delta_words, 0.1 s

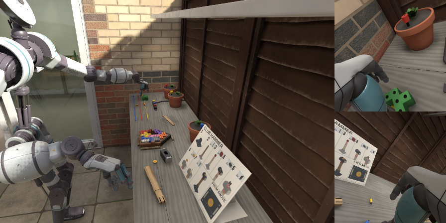R -175 622 603, 42 88 -20, 83 -47 -30, 36, tips 22 19 153, 22 96 155, 8 54 93. L -237 729 2040, 1 100 2, -54 2 -84, 67, tips 21 1 153, 21 -118 155, 9 -54 93. Base. Camera 1571, 1 42 91, 100 -2 0

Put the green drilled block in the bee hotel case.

R right 0 open 1t500500500m500500500 L left 1 down 19 away 3 cw 1 close 5t500496500i500503500m499500500 B500500500
